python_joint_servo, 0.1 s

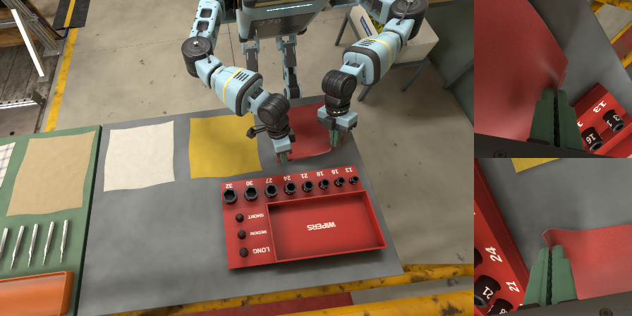R joints 127 21 -91 66 -94 68 -45, 713 -107 28, 33 19 -93, -94 1 -33, 2. L joints 135 12 -103 73 -104 76 7, 687 70 45, 43 11 -90, 74 52 42, 2. Torso joints 277. Base. Camera 1029 -267 775, -42 0 -91, 12 99 -6
right.servo_j([2.209, 0.366, -1.594, 1.153, -1.648, 1.194, -0.791])
right.gripper.move(0.002)
left.servo_j([2.354, 0.214, -1.790, 1.271, -1.808, 1.327, 0.119])
left.gripper.move(0.002)
torso.move(0.277)
base.move(0.000, 0.000, 0.000)

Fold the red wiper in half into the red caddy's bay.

right.servo_j([2.209, 0.366, -1.596, 1.152, -1.653, 1.194, -0.789])
right.gripper.move(0.000)
left.servo_j([2.399, 0.173, -1.820, 1.279, -1.835, 1.408, 0.162])
left.gripper.move(0.000)
